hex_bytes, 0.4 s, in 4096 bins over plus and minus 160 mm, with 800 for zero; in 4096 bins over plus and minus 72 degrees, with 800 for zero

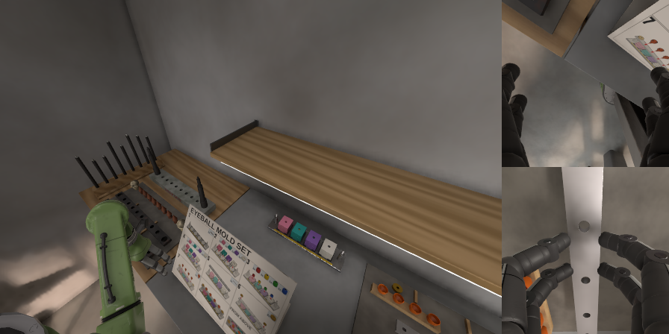R 560 672 36, 0 100 0, -61 0 -79, 26, tips 19 -21 146, 18 21 146, -18 20 146, -18 -21 146. L -354 611 278, 0 100 0, 100 0 -7, 126, tips 18 74 147, 18 -74 147, -18 -74 147, -18 74 147. Base. Camera 748, 0 59 81, 100 0 0

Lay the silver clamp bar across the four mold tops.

6B777A7EB7F2808800E9B800800800800800800800800800800800800800800800800800800000800800800800800800800800800800800800800800800
